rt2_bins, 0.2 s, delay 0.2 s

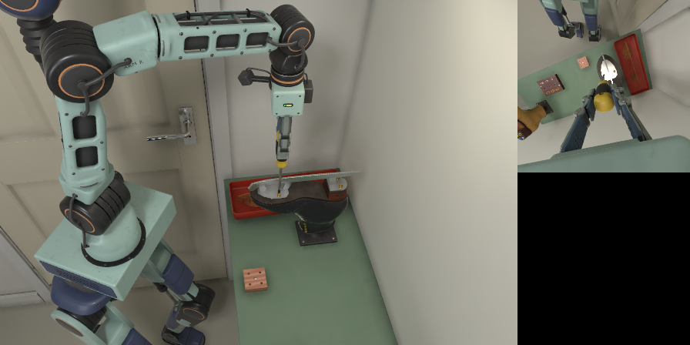R 356 259 1206, 0 -1 -100, -38 93 -1, 32. Base. Camera 539 -384 1891, -23 61 -76, 94 35 0

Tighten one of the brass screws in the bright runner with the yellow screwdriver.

0 128 128 125 128 128 128 255 128 128 128
